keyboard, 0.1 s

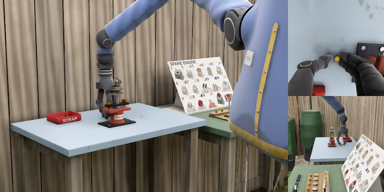R -172 498 2142, 3 100 -3, 64 -4 -77, 17, tips 0 -21 177, 15 19 178, -15 19 178. Base. Camera 1322, 0 19 98, 100 -1 0

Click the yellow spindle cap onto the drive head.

> x11 thumb 0 1 0 index 0 -1 0 middle 0 -1 0
